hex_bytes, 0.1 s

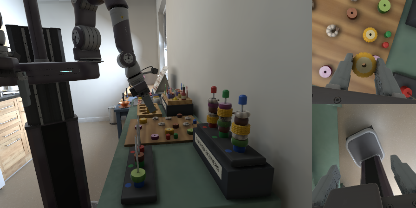R -424 86 452, 0 100 0, -94 0 -34, 94. L -30 179 704, 39 92 9, 22 0 -98, 41. Base. Camera 317, -1 23 97, 100 4 0

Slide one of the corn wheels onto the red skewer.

8008008008008008000007C98CF73881E7FF7D39CA800800800
